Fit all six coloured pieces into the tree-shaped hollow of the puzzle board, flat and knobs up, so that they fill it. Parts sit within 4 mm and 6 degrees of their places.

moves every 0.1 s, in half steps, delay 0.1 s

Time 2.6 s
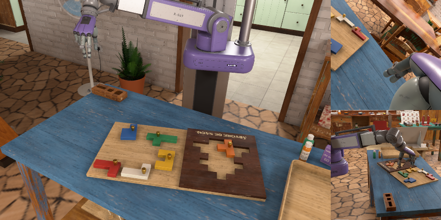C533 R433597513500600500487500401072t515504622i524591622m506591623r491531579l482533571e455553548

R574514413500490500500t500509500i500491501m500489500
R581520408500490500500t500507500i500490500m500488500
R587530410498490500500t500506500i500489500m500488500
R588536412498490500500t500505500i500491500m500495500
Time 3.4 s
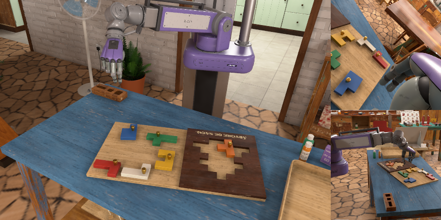C533 R467612478500600501501501400037t515521622i524572623m506572623r491531579l482533571e482566521

R603584422498490500500t499500500i500499500m501500500r500500499l501500500
R602592424498490500500t500500501
R599596430498490500500t499496502i500505501m500504502
R594596437498490500500t500500501m500502500l500500501
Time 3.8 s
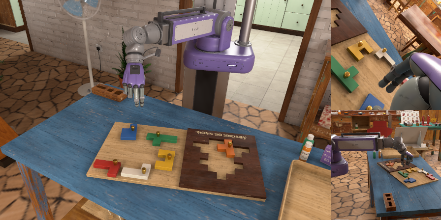C533 R487630464500600501508501400034t515522622i524571623m507571623r491531578l482532570e497580510

R579584453498492500500i500501500m500501500
R559566466
R536542480498496500500
R518522489
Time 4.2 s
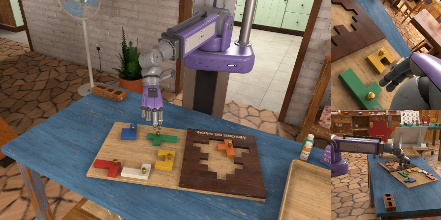C533 R499644456499600500512500401034t515523622i524572623m507572623r491531578l482532570e507591504

R507506497
hold
hold
hold
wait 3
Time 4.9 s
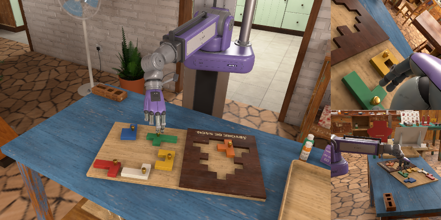C533 R500645455500600500513500401034t515523622i524572623m507572623r491531578l482532570e507592503

hold
R500508500500502498500t500505499i500497500m500497500
R498520498t500506499i500495500m500495500
R498528498t500506500i500495500
R500530500t500504500i500495500m500495500
R502524502t500503500i500495500m500495500
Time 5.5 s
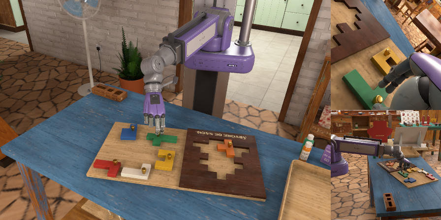C533 R500649455500600500512500401023t515529622i524567623m507567623r491531578l482532570e507596503

R500514500t500504500i500495500m500495500
Rt500504500i500495499m500495500
Rt500504500i500495499m500495500
Rt500504500m500495500
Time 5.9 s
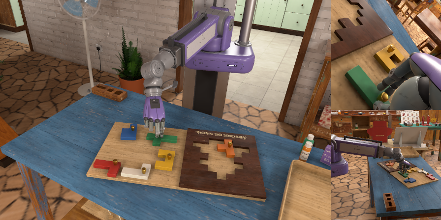C533 R500652455500600500512500401013t515533622i524561622m507561623r491531578l482532570e507598503

R500500502t500504500i500499500m500495500
Rt500499500m499500500
Ri500499500
Ri500496499m500500499
Ri500495499
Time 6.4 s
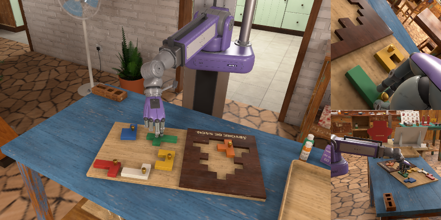C533 R500652455500600500512500401011t515533622i524558622m506560623r491531578l482532570e507598503

Ri500496499
Ri500496499
Rt500506498i499499500m500497499l501500500
Rt501510497i499498499m499495498r500499496l501500497
Rt500508498l502499496
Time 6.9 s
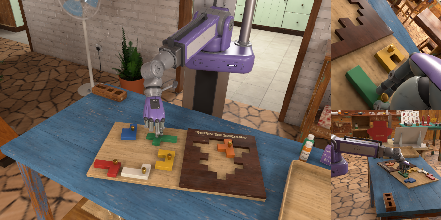C533 R500652455500600500512500401008t515534622i524554621m507559623r491531578l482532570e507598503

Rt501508498i499497499r500499496
R500494502t500507498m500495498r500499496l502499496
R500486502r500499496l501499496
R500472500t500506498r500499496
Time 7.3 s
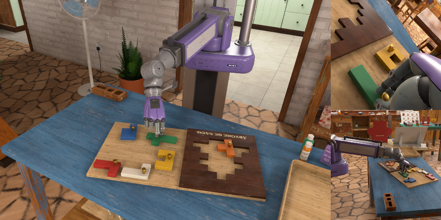C533 R500651455500600500512500401006t515535622i523554621m506559623r492530574l483531565e507597503

R500456500r500499496l501500497
R500448500r500499496
R500454502t500505498m500496498r500499496
R500466500m500496499r500500497
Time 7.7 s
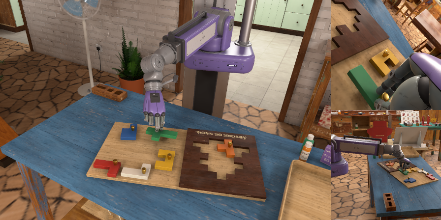C533 R500643455500600500512500401006t515535622i523554621m506559623r492529570l483530561e507590503

Ri500498500
R500494500
hold
hold
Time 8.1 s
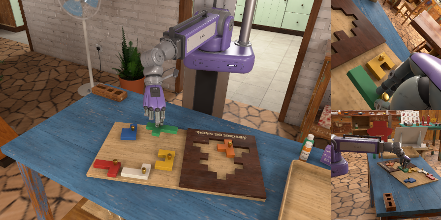C533 R500640455500600500512500401007t515535622i524554621m506559623r492529569l483530560e507589503

R502498500500498500500
R505496497500494500500
R516496489500486500500
R528496478500474500500
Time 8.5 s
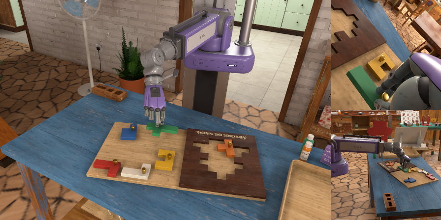C533 R501640454500600500515500401007t515535622i524554621m506559623r492529569l483530560e507588502

R547496465498458500500
R559496453498446500500
R575498442496432497500t499507498i499497499m500494498r500500498
R582498437496426497500t499508498r500500497l500501500
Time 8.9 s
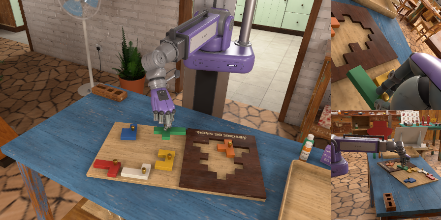C533 R511640447500600500543500410007t515535622i524554621m506559623r492529569l483530560e508588490

R587498432496420497500l500501499
R589498430497418495500r500500497
R589500430497418495500m499494497r500500497l501500499
R589498430497418495500
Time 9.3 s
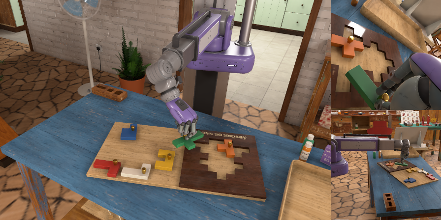C533 R528640434502600498584497445006t514535622i523553621m507559624r492529567l483531559e513589466

R587498432499420496500
R582500435499426496500
R570504445499436496500
R556510457501448496500
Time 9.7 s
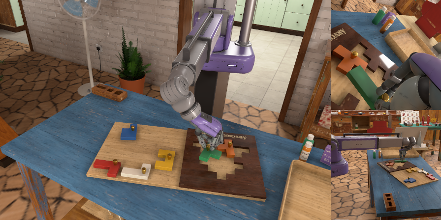C533 R545640420505600499600495495006t514535622i523553621m506559623r492529566l483531558e523590440

R537520472501464496500
R523528482500478498500
R509530493500490498500
R504526499t501507498i500499500r499500498
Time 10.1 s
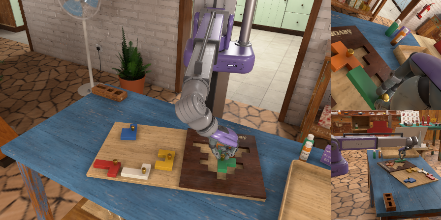C533 R552645415506600501598494518006t514535622i523553621m506559623r492529566l483531558e528595430

R500516502t500506498m500495498r499501499l500500502
R500508502r499501500
Rr500501501l500500503
Rl501500503
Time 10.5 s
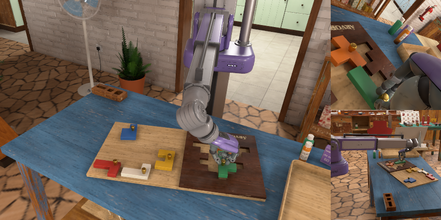C533 R553648415507600501598493519006t515535622i524553621m506559623r492530566l483531559e528598430

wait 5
R499496504
hold
hold
hold
R498500502
R497502504500500502500
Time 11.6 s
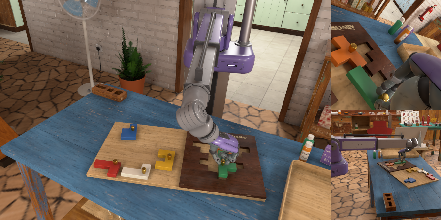C533 R553648415507600501598493518006t515535622i524553621m506559623r492530568l483531560e528598430

R497504504
R497506504502500502500
R498508502
R500508500
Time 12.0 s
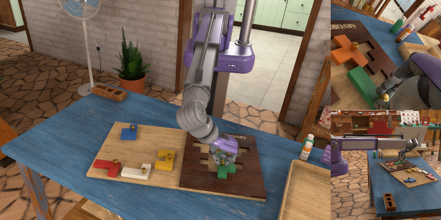C533 R552650415506600501598494518006t515535622i524553621m506559623r492530568l483531560e528599430

R500508500
R500508500498502500500
R498506500
hold
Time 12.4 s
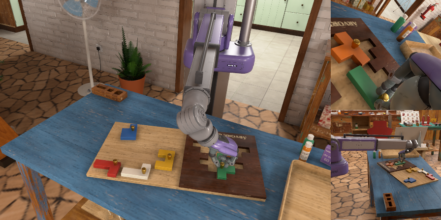C533 R552652415506600501598494518006t515535622i524553621m506559623r492530568l483531560e528600430

hold
Rm500494497
Rt500507498m500493497l501500500
Rt500506499m500495498
R500498502t500502500i500499500m500498500r500500499l501500500
R500496502t500499500i500501500m500501500r500500501l500500501
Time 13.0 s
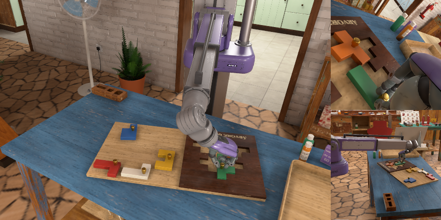C533 R552652415506600501598494518006t515535622i524553621m506559623r492530568l483531560e528600430

Rr499500500
Rt500499499i500501500m500501499r499500500
Rt500499500i500501501m500501500r500500499
Rt500497500i500503501m500503500
Rt500494500i500509502m500506500r500500502l500500502
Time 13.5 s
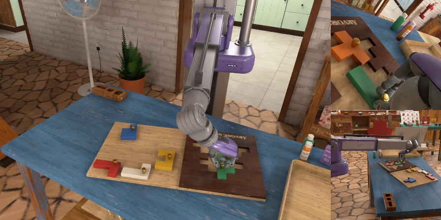C533 R552652415506600501598494518011t515533622i524555621m506562623r492530568l483531561e528600430

Rt500491500i500514502m500509500r499500503l500501504
R500496502t500491500i500514501m500509500r499502505l500501505
R500492502t500494500m500505500r499502505l500501505
R500480502t500498500r500501503l500501504
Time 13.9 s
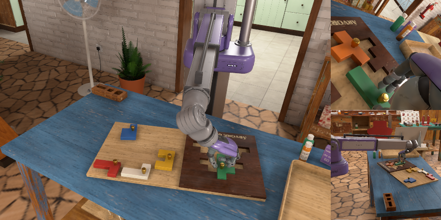C533 R552651415506600501598494518032t515524622i524570623m506571623r491531573l482531565e528600430

R500464502r500500502
R503454509r500500502l500501502
R507456519500504502500l500501502
R516466537500508502500r500500502l500501502
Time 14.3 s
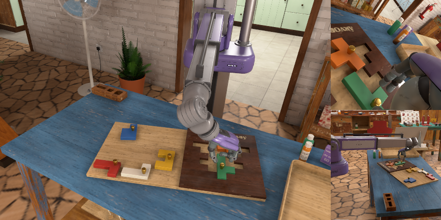C533 R553644416505600501598495517033t515523622i524571623m506571623r491531576l482532568e529593432

R526482559499514504500
R533494579501518504500
R539500590501522506500
R538506588501520504500l501500502
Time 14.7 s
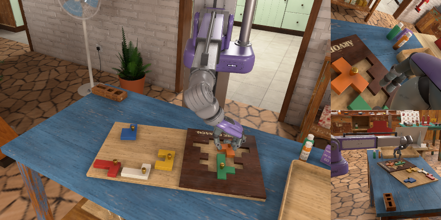C533 R559642430502600500600498505033t515523622i524571623m506571623r491531578l482533569e535591449

R534512575499518504500
R523514555500512502500l500500501
R515512533500508502500
R505506515
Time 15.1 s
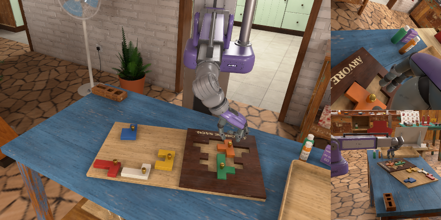C533 R564645441500600500600500495033t515523622i524571623m506571623r492532578l482533570e540592463

hold
hold
hold
R500508502t500504500i500498500m500496500
R499520504500500498500t500506500i500496500m500494500
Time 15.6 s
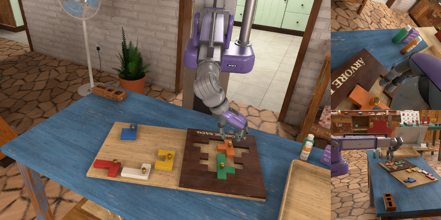C533 R564646442499600500600501495032t515524622i524571623m506571623r492532578l482533570e541593464

R500528502i500496500m500494500
R498528502t500505500i500496500m500494500
R498522502t500505500i500496500m500494500
R500514502i500496500m500494500
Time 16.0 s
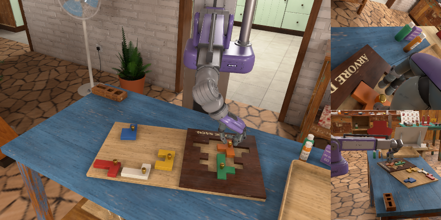C533 R564651442500600500600500495019t515531622i524566623m506563623r492532578l482533570e540598464

Rt500505500i500495500m500494500
R500500502t500505500i500495500m500494500
Rt500502499i500496499m500498499
Rt500499499i500496499m500499499
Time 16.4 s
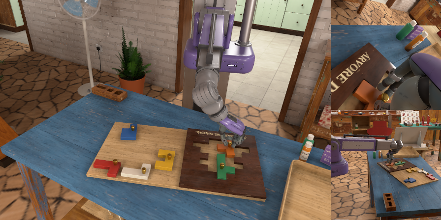C533 R564652442500600500600500495011t515534623i524560622m507559624r492532578l482533570e541599464

Ri500497499
Ri500500501
hold
hold
Rt500501500i500498499
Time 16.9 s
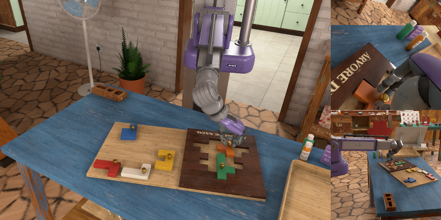C533 R564652442500600500600500495012t515532622i524558622m506559623r492532578l482533570e540599464

Ri500496499
Ri500498499
Ri500502500
Ri500503501
Ri500503501
hold
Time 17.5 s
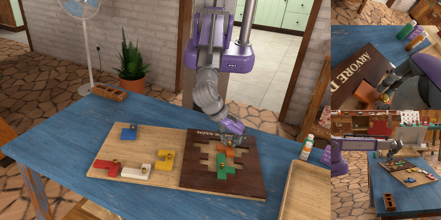C533 R564652442500600500600500495012t515532622i524560622m506559623r492532578l482533570e540599464

Ri500499500
Ri500496499
Ri500495499
hold
Ri500497499
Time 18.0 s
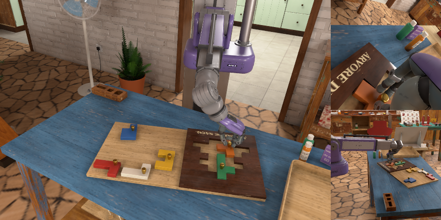C533 R564652442500600500600500495011t515532622i524556621m506559623r492532578l482533570e540599464

Rt500503500i499500500m500498499
Rt501508498i499498499m500496498r500499498l501500499
Rt501513496i499496499m499493497r500499496l501499496
Rt501514495i499494498m499492497l502499496
Rr500499496l502499496
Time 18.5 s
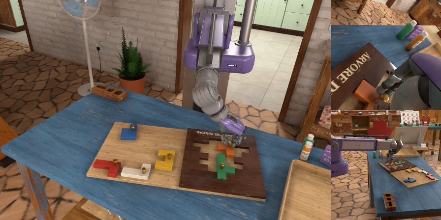C533 R564652442500600500600500495007t515535622i523554621m506558623r492531576l482532568e540599464

Rm500491496r500499496l502500496
Rr500499496l501499496
Rr500499496l501499496
R500494502t501511496i499497499m499493497r500499496l500499496
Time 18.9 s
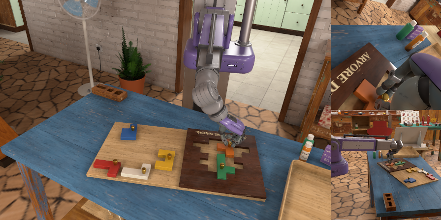C533 R564652442500600500600500495006t515535622i523553621m507558623r492530572l484531562e540599464

R500486502t500510496r500499496
R500472502t500509497i500498500m499494498r500499496l500500497
R498458502r500499496
R498450502t500508497r500500496l500501498
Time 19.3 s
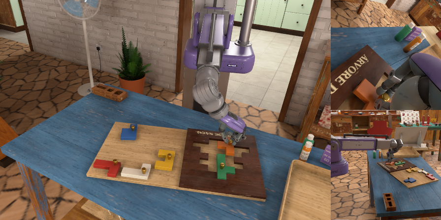C533 R564648442500600500600500495006t515535622i524554621m506558623r492528567l483530558e541595464

R498452500m500493497
R500466500t500507498r500500497
R500482502r500501497
hold
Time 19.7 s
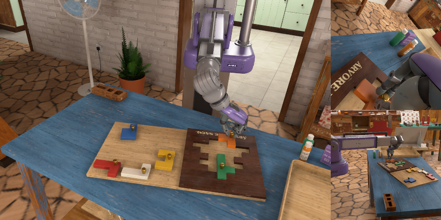C533 R564641442500600500600500495006t515535622i524553621m506558623r492528565l483531556e541589464

Rl501500501
Rt499508497
R498498500m500494497
R494496497
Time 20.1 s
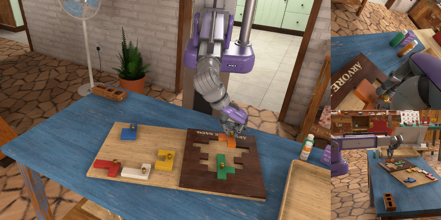C533 R564641442500600500600500495006t515535622i524553621m506558623r492529564l483531556e540589464

R490496490
R472496473
R453494453498502500500
R436494436496502499500
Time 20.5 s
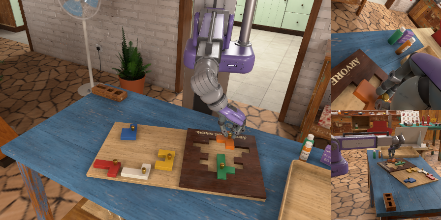C533 R559640437500600500600500495006t515535622i524553621m506558623r492529564l483531556e536589459

R431496431494502499500
R438504438
R455510458496502499500
R475522477
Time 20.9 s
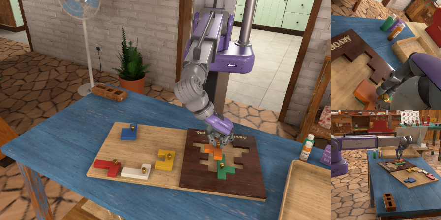C533 R548641424501600498600498494006t515535622i524553621m506558623r492529564l483531556e525590448

R489530492
R496530499
R500520502
R500508502
